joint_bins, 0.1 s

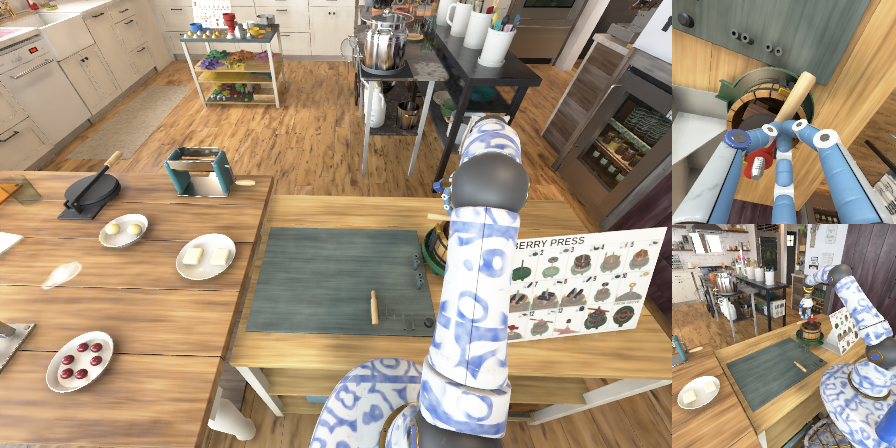R joints 8 46 -19 66 14 70 -15, 611 -178 213, 0 0 -100, 98 -19 0, 0, tips 0 -9 147, 7 1 147, -4 2 146. Torso joints 572. Base. Camera 19 153 795, 68 1 -74, 2 -100 0

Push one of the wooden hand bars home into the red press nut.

128 128 128 128 128 128 128 48 128 127 128 129 128 129 127 129 129 128 128 128 128
